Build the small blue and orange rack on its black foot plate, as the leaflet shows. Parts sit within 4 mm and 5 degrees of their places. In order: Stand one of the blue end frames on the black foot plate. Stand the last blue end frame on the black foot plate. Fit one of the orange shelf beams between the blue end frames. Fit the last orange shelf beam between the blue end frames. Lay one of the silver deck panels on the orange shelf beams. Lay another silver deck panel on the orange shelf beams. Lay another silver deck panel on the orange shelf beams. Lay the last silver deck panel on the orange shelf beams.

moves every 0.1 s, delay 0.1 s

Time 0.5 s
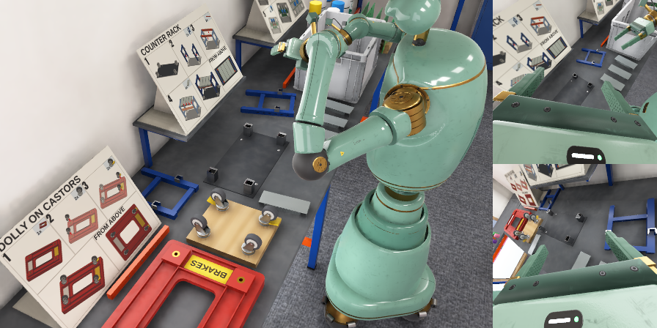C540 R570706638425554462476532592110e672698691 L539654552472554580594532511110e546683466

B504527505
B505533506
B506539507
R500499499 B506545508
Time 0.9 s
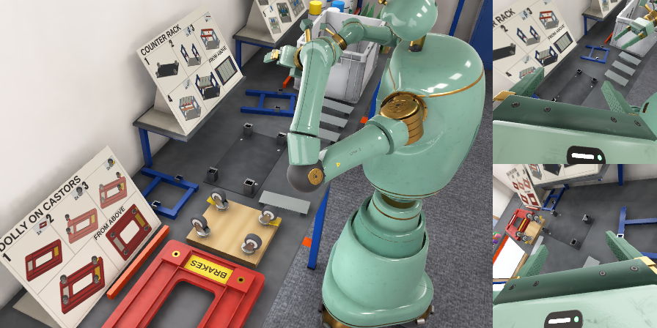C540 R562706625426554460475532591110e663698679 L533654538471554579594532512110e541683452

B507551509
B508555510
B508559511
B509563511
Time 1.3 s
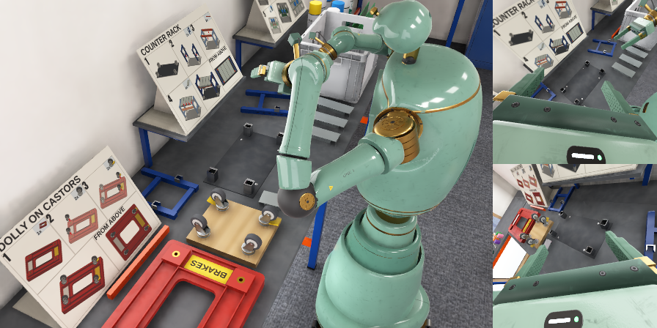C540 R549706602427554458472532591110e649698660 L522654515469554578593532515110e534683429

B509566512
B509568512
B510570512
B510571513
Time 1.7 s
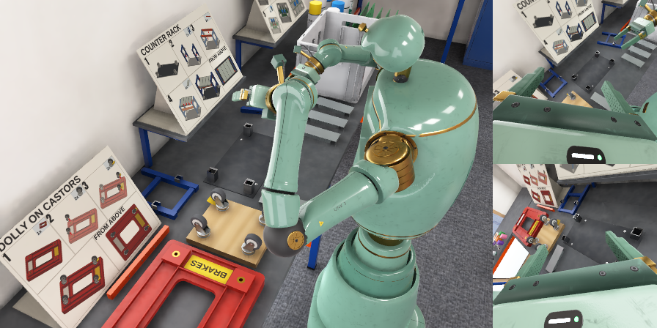C540 R534705574428554456469532590110e632698634 L510654485466554577593532518110e525683400

B510571513
B510571513
B510570512
B509567512
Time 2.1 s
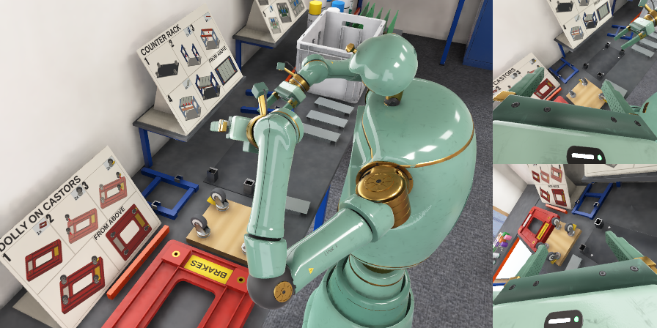C540 R519705543430554453466532588110e615698608 L499654454463554576592532522110e517683370

B509565512
B509562511
B508559510
B508554510
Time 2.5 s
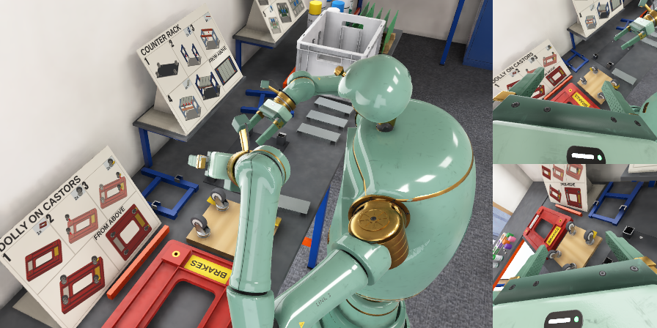C540 R507705516432554451463532587110e601698583 L490654426461554575591532524110e510683342

B507549509
B506544508
B505538507
B505531506
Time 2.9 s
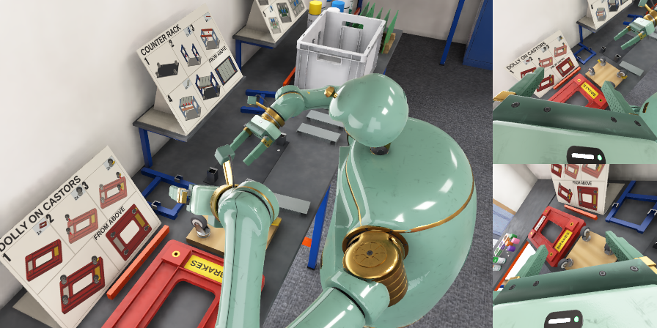C540 R499705496433554450461532586110e591698566 L484654405459554574591532527110e506683323

B504525504
B503519503
B502512502
hold
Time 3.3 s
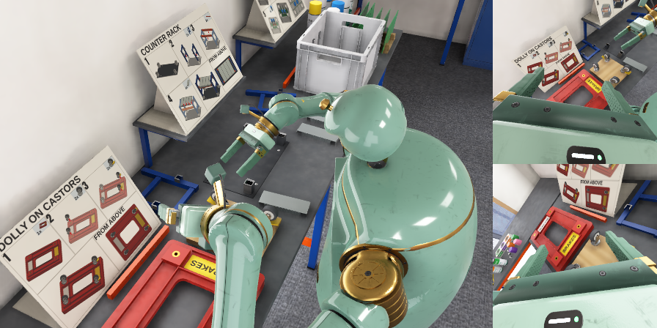C540 R496705487433554449460532586110e587698558 L481654396459554574591532528110e505683314

hold
hold
R498502502503498499460
R495505502506495497460
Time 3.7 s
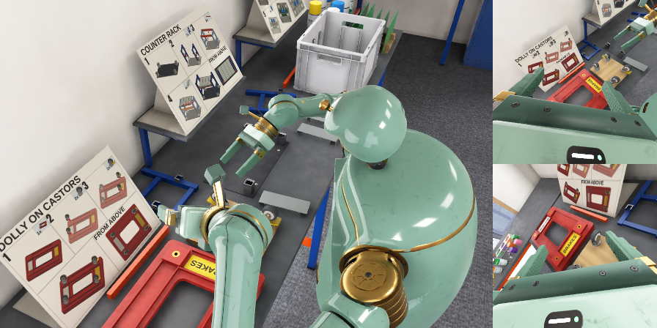C540 R496706487434555449459531586095e586697558 L481654396459554573591532528110e504683314

R491508505508492496460
R488511508510491495462
R484515510512490494500
R481517512513489493500
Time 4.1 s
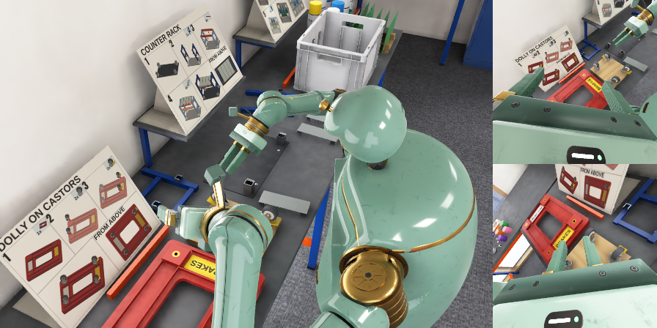C540 R491711490445566450450522584031e577697558 L481654397458554573591532528110e504683314

R479518513513488493500
R479519514514488493500
R478519515514488493500
R477519516515488493500
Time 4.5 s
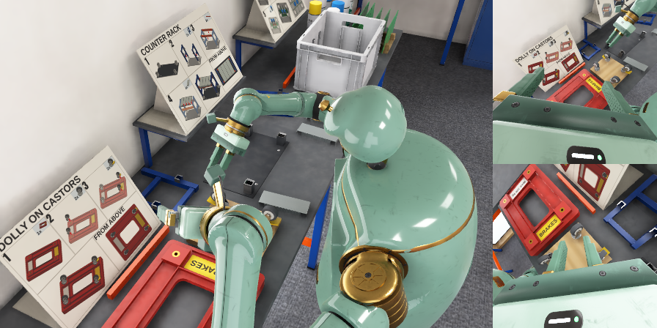C540 R481719496461581455438512577031e563697555 L481654396458554573591532528110e504683314

R476519516515488493500
R476519516515489493500
R476519517514489493500
R476519517514488494500
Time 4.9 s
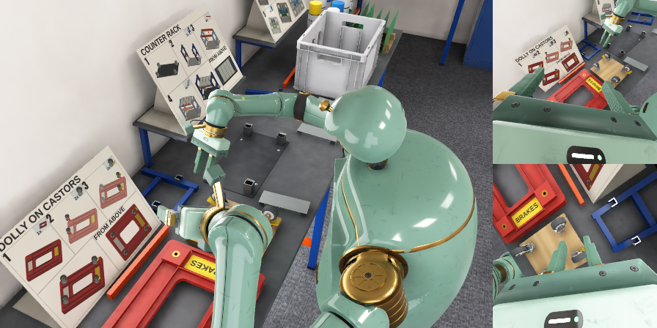C540 R471727503477592468426505567031e548694550 L481654396458554573591532528110e504683314

R477519517515488494500
R477519517515488494500
R478518515513489494500
R481517514512490494500
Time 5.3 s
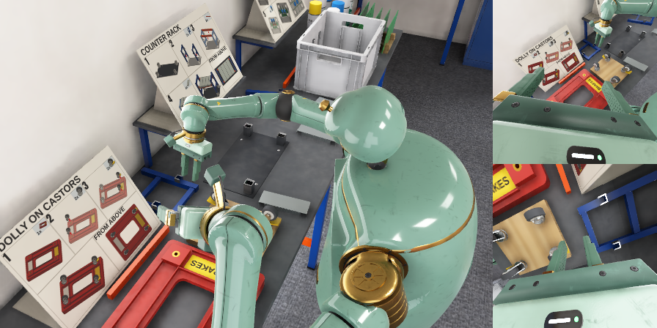C540 R462735509491598483415501553031e535689542 L481654396458554573591532528110e504683314

R485517512511491495500
R487517510510492496500
R491520506508494497500
R495522504507495498500
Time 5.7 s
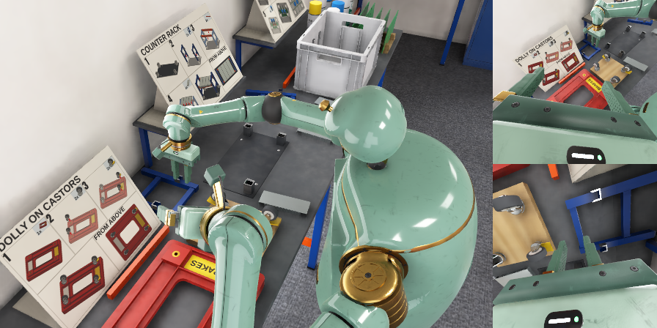C540 R456743513499600496410501543031e527687535 L481654396458554573591532528110e504683314

R498520502
R500516501502499500500
R501510500
hold
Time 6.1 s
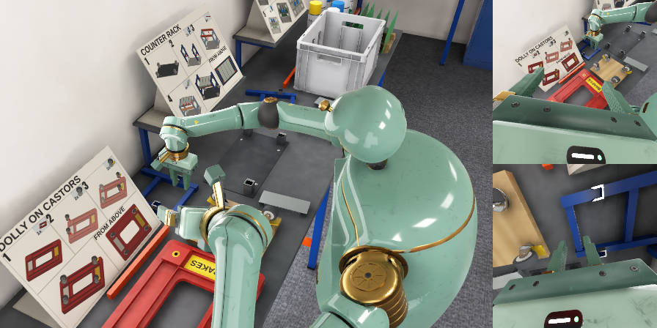C540 R456750514500600500409500541031e526690532 L481654396459554573591532528110e504683314

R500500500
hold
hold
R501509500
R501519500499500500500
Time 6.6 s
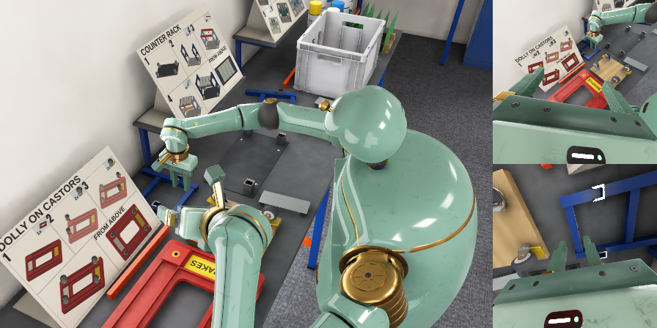C540 R455751514500600500409500541031e526690532 L481654396459554573591532528110e504683314

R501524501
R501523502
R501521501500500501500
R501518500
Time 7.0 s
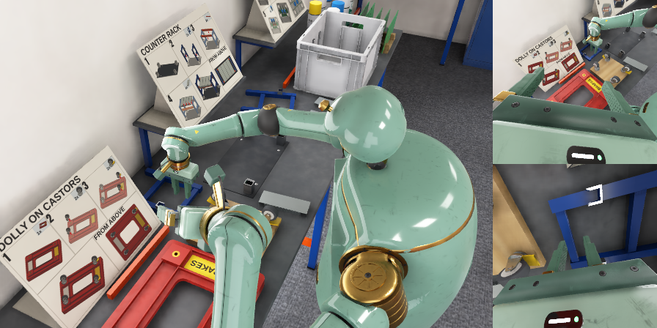C540 R456761515500600499409500541031e526695531 L481654396459554573591532528110e504683314

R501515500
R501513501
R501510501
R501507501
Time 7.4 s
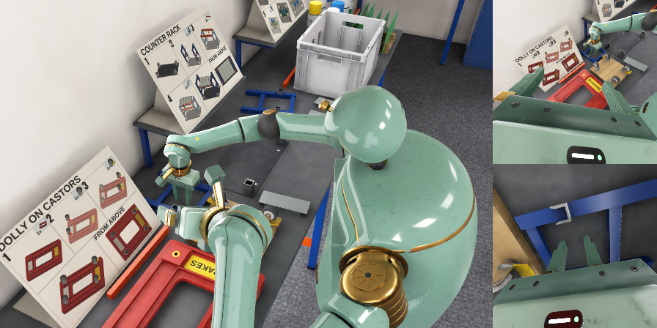C540 R456767515500600499409500541031e526698529 L481654396459554573591532528110e504683314

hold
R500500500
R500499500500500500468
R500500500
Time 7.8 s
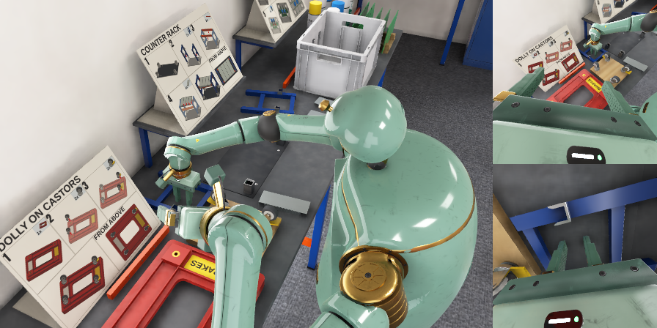C540 R456768515500600499409500541027e526699529 L481654396459554573591532528110e504683314

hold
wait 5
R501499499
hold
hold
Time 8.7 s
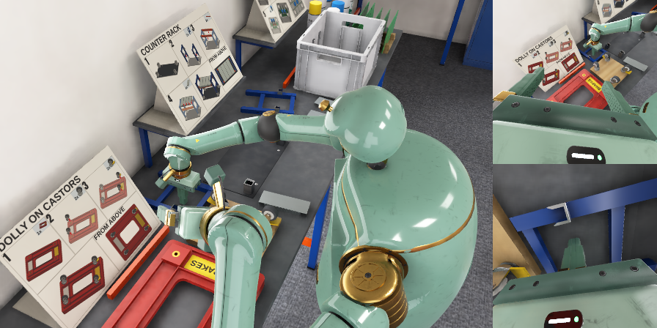C540 R456768515500600499409500541000e526699529 L481654396459554573591532528110e504683314

hold
R495499505503500507500
R489498510506499513500
R487498513507499516500e515509512
